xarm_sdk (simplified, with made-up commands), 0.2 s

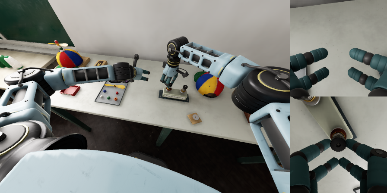R 558 14 110, 0 0 -100, -90 44 0, 21, tips 19 -19 130, 19 18 131, -19 7 127, -19 -8 127. L 563 188 134, 76 -8 -65, -10 -100 0, 30, tips 19 23 109, 19 -23 109, -19 -23 109, -19 23 109. Base. Head 17 54. Camera 124 23 544, 55 17 -81, 30 -96 0
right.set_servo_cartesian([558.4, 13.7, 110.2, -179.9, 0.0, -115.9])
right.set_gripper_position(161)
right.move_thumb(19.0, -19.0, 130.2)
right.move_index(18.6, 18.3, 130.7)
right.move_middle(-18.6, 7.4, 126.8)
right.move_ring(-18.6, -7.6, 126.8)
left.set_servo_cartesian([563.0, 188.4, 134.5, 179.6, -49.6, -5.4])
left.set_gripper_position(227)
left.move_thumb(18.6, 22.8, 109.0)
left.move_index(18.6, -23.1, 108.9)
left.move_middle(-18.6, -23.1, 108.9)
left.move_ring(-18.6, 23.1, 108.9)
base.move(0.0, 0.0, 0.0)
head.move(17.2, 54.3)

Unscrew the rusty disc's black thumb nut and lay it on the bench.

right.set_servo_cartesian([546.2, 14.8, 110.6, -180.0, 0.0, -78.4])
right.set_gripper_position(50)
right.move_thumb(18.9, -11.8, 128.0)
right.move_index(18.6, 6.2, 126.3)
right.move_middle(-18.6, 6.7, 126.6)
right.move_ring(-18.6, -7.6, 126.7)
left.set_servo_cartesian([562.9, 188.2, 134.6, 179.8, -49.5, -5.5])
left.set_gripper_position(228)
left.move_thumb(18.6, 23.0, 109.1)
left.move_index(18.6, -23.6, 108.8)
left.move_middle(-18.6, -23.6, 108.8)
left.move_ring(-18.6, 23.5, 108.8)
base.move(0.1, 0.0, 0.0)
head.move(17.1, 54.1)
